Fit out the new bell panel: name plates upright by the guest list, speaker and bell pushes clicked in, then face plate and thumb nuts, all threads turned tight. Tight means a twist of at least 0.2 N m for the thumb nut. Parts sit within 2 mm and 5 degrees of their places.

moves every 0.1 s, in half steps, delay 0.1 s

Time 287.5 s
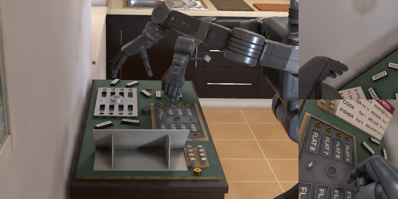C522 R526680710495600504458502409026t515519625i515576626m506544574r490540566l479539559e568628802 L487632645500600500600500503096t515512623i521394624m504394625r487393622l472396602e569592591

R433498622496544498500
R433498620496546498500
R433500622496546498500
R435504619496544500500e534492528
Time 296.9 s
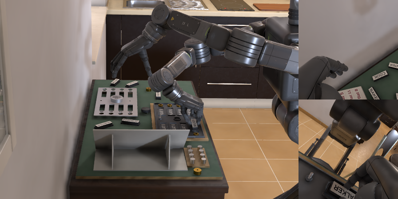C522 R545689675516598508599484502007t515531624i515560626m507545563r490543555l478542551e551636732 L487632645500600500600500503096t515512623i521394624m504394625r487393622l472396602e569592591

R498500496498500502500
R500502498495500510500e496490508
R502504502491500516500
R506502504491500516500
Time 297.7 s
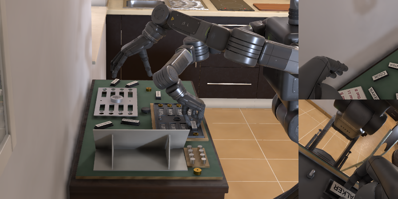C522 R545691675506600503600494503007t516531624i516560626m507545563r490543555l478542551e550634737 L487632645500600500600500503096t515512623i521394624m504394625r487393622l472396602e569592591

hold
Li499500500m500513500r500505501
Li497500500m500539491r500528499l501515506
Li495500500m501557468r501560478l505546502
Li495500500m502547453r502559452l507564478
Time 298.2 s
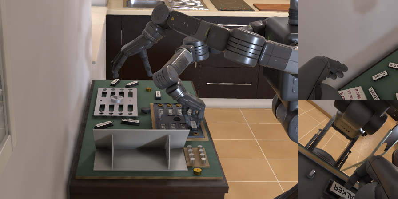C522 R545691675506600503600494503007t516531624i516560626m507545563r490543555l478542551e550634737 L487632645500600500600500503095t515512623i520394624m504409625r487402623l472398604e569592591

Lm502524459r503536447l506548454
Lr502509466l503521458
Ll500500478
Lr500499497l501500495
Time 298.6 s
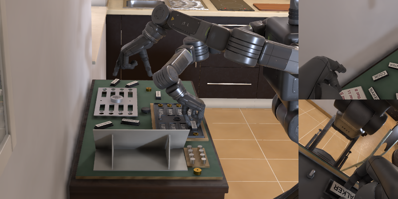C522 R545691675506600503600494503007t516531624i516560626m507545563r490543555l478542551e550634737 L487632645500600500600500503072t515512623i515395624m506456576r490460570l478463567e569592591

Lr500500498l501500498
Rt500507498i501491497 Lt500496501i500506502r500500499l501500497
R502498502t500502500i500498500
Rt500499500i500501500 Lt500496501
Rt500499500i500501500 Lt500496501i500503501
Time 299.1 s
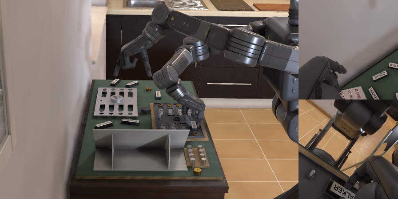C522 R545691675506600503600494503008t516530624i515560626m507545563r490543555l478542551e550634737 L487632645500600500600500503067t515509624i515399625m506457575r490460566l479461560e569592591

Rt500498500i500502500 Lt500491502i500508502m500500498r500500499l500499499
Rt501497500i500502500 Lt500498501i499500500m500500499r500499500l500499500
Rt500496500i499503500 Lt500491501i500507501m500500499r500500499l500500499
Lt500482502i500515502m500500497r500500497l500500497
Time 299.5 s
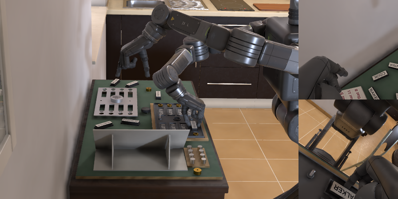C522 R545691675506600503600494503011t516528624i515563626m507545563r490543555l478542551e549634737 L487632645500600500600500503057t515503625i515405627m506457573r490460566l479461559e569592591

Rt500496500 Lt501470501i502528501r500500497
Lt500509498i500491498m500500501r500500501l500500501
Lr500500502l500500502
Lm500500503
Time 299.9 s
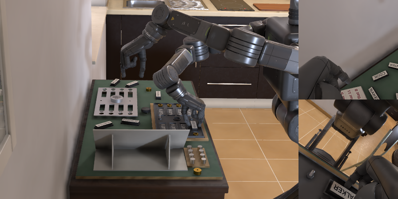C522 R545691675506600503600494503014t516527624i515565626m507545563r490543555l478542551e550634737 L487632645500600500600500503029t516483627i516423628m506457571r490460563l478461557e569592591

Rt500496500 L500500506500498500500r500500501l501500501
L489508515502496500500
R500496502t500496501 L476520529506490500500
R500492502 L455536552510480503500
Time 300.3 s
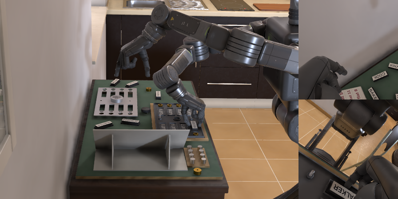C522 R545691675506600503600494503014t516526623i515565626m507545563r490543555l478542551e550634737 L487633646500600501600500505062t515505624i515401626m506457574r490460566l479461559e568592592

R500484502498502500500 L438550571514472503500
R502472502498506500500 L427560584516468505500
R502456508500518500500t500502500i500502499m500498503r500498504l500498504 L427568584518466505500e449538597
R501432524500546502500t499504500m500499504l500499503 L436584575518464507500e455546596
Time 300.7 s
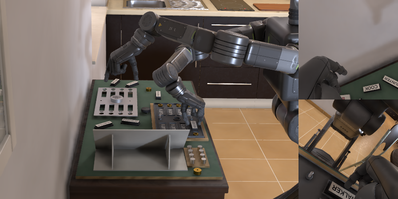C522 R545688675506600502600494501017t516523624i515565626m507545563r490543555l478542551e549633738 L475642658499600509598499521062t515506624i515401626m506457574r490460566l479461559e559597606

R495420548500572502500m500499508r500498507l501498506e489466620 L447598561518464509500
R492426580500588502500l501499503e503470662 L461616548517464511500
R486446601500594502500m500500503r500500502l500500502e524478680 L472624536515464511500
R486468615500596502500m500500502r500500502l500500502e548486687 L485624521515466511500
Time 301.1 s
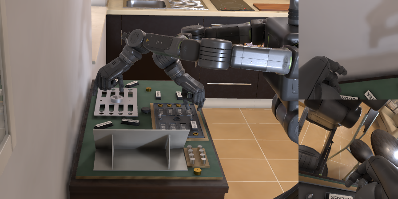C522 R544675683505600500592496461014t515527624i515567625m507543570r490541562l479539556e548627759 L464661672491598520590499544062t515506624i515401626m506457574r490460566l479461559e552608622

R483480621500596502500m500500502r500500502l501499502e568486680 L493614512513470511500
R485484621500596500500l501499503e587486667 L500584502510478509500
R485486619500596500500m500500502r500500502e602482652 L504552500506486506500
R483486619502598500500m500500502e613478636 L504528498
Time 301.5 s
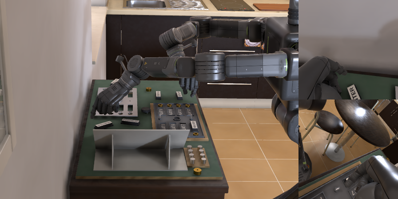C522 R541670706502600498549497413014t515527624i515567625m507543572r490541564l479539558e561624794 L461684675480595526579500561062t515506624i515401626m506457574r490460566l479461559e551620629

R483486617502596500500r500499501e616478613 L504514500
R481486619502596500500e619478595 L500504498
R483486619502596500500
R483488617502594498500
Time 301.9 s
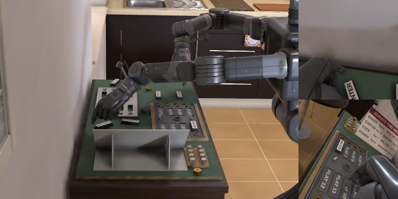C522 R538667730500600497485497401014t515527624i515567625m507543574r490540566l479539560e585620817 L461688676478594526578500563062t515506624i515401626m506457574r490460566l479461559e551623630

R484484615504594498500
R484486611504592498500
R485486597502582500500
R490490572502560500500
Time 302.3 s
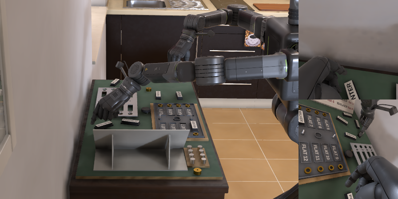C522 R535665753500600499429499430014t515527624i515567625m507543574r490540566l479539560e606618827 L461688675478594526578500563062t515506624i515401626m506457574r490460566l479461559e551623630

R494494544502538500500
R497496520502518498500
hold
hold
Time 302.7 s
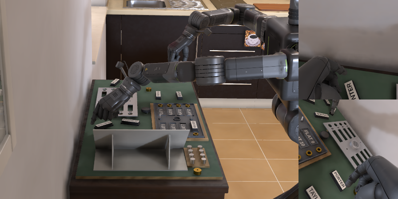C522 R533664764500600500411500454014t515527624i515567625m507543574r490540566l479539560e612618828 L461688675478594526578500563062t515506624i515401626m506457574r490460566l479461559e551623630

hold
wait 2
R504498494 L504496496
R504498492 L504494496
hold
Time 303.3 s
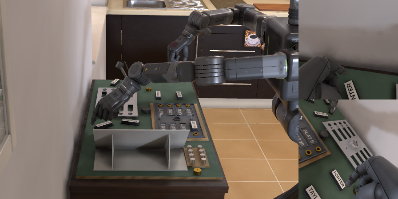C522 R533664764500600500411500454014t515527624i515567625m507543574r490540566l479539560e612618828 L461688675478594526578500563062t515506624i515401626m506457574r490460566l479461559e551623629

hold
hold
L500512498t500495500i500504500
L500526496502498500500t500494500
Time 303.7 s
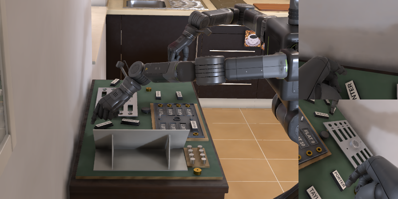C522 R533664764500600500411500454014t515527624i515567625m507543574r490540566l479539560e612618828 L461687675478594526578500563062t515506624i515401626m506457574r490460566l479461559e551623629

L500530496i500504500
L500518496t500495500i500504500
Lt500495500i500504500
Lt500495500i500504500
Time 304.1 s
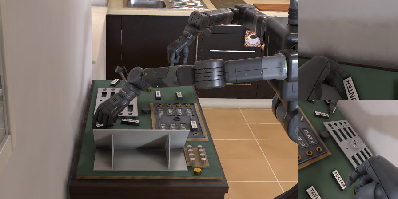C522 R533664764500600500411500454014t515527624i515567625m507543574r490540566l479539560e612618828 L461693675478594527577500564052t515498624i515407626m506457574r490460566l479461559e551626630

L502498498t500495500i500504500
Lt500495500i500504500
Lt500495500i500504500
Lt500495500i500504500
Lt499500500i500499500
Lt500495500i500504500m500500499r500500499
Lt500491500i500509500m500500497r500500497l500500498
L502494498500502500500t501488500i501512500
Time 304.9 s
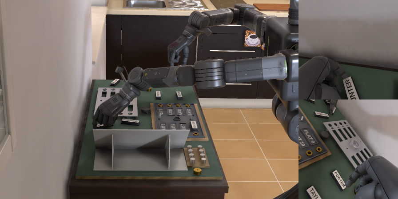C522 R533664764500600500411500454014t515527624i515567625m507543574r490540566l479539560e612618828 L461693675478594527577500564042t515492624i515413626m506457574r490460565l479461559e551626630

L504480500500510500500m500500497r500500497l501500497
L508464502500522500500t501488499i501511499m500500497r500500497
L531448516498548500500m500500497l501500498
L560444533496574500500i500511500m500500497r500500497l500500498e517456417
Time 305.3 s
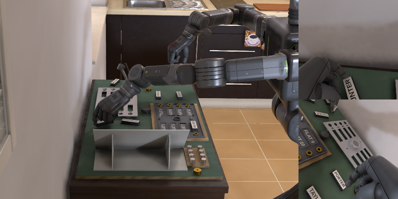C522 R533664764500600500411500454014t515527624i515567625m507543574r490540566l479539560e612618828 L462688676481594528583500555040t516490625i515414625m506456570r490460562l479461556e551625627

L585456549496592502500t500489499m500500497l500500498e521462415
L601476560496600502500e520476431
L609494564496602502500i501512500m500500497r500499497l500499498e517492449
L606496566496602502500
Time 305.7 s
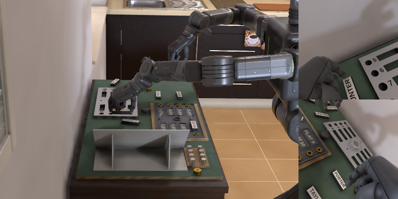C522 R533664763500600500411500454014t515527624i515567625m507543574r490540566l479539560e612617828 L479682685499595531600502497040t515490624i515413626m506456566r490460559l479461554e554618612

L606498566496602504500
L606498566498602504500m500499498r499499499l500499498
L606498566500602504500
L608500568500602504500
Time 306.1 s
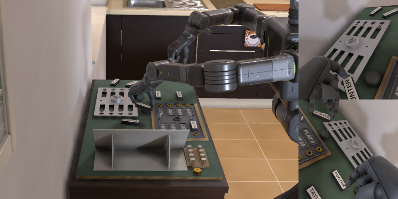C522 R533664764500600500411500454014t515527624i515567625m507543574r490540566l479539560e612618828 L501682698515596523576503435040t515490624i515414626m506456564r490459557l479459552e556620607

L606506568502600504500r500499499l500499499e489550545
L601512564502594504500e487544557
L574520546502574502500e491538554
L547526527502552502500e494532544
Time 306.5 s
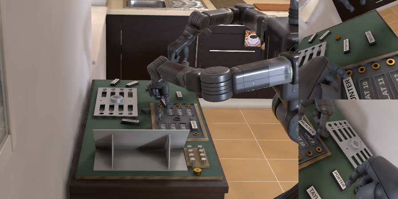C522 R533664764500600500411500454014t515527624i515567625m507543574r490540566l479539560e612617828 L521683710523597510521505402040t515490624i515414626m506455563r490458556l478458551e555629614

L520522509502526500500
L508516500
hold
hold
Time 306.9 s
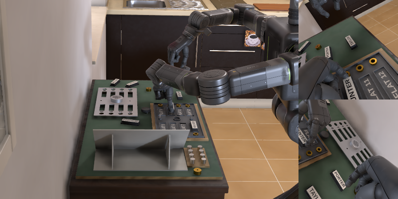C522 R533664763500600500411500454014t515527624i515567625m507543574r490540566l479539560e612618828 L525688712524597507504506400040t515490624i515414626m506455563r490458556l478458550e554634620

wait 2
L500498498500500502500
L498500496
L498502494
L498506494
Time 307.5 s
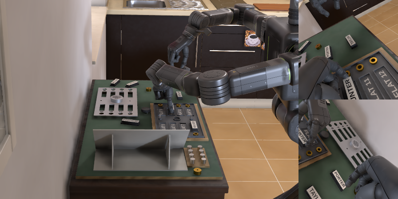C522 R533664764500600500411500454014t515527624i515567625m507543574r490540566l479539560e612618828 L524688711524597507504506400040t515490624i515414626m506455563r490458556l478458550e554634620

L500508496
L502506498
L506504496
L510502493
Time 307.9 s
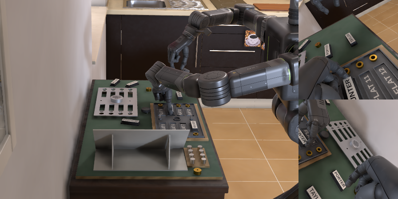C522 R533664764500600500411500454014t515527624i515567625m507543574r490540566l479539560e612618828 L524689711524597507504506400040t515490624i515414626m506455563r490458556l478458550e554635620

L506502492498500494500
L502504496495500488500
L498506500493500484500
L496504502493500486500
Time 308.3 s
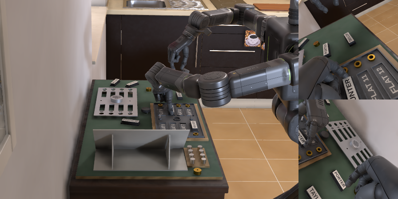C522 R533664764500600500411500454014t515527624i515567625m507543574r490540566l479539560e612618828 L525690710527596505504504400040t515489624i515413626m506455563r490458556l478458550e554636621

hold
hold
L500500498500500500500
hold
